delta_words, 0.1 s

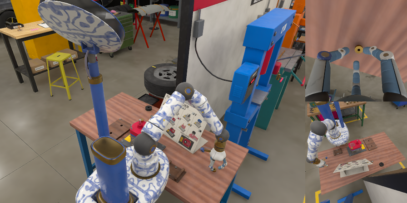R 384 1071 896, 0 100 -1, 72 1 70, 40, tips 0 -28 147, 25 14 146, -24 14 146. Base. Camera 1124, 0 55 83, 100 0 0

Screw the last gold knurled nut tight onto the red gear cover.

R right 1 down 10 away 3 tipaway 1 open 1t500500500i500500500m500500500 B500500500
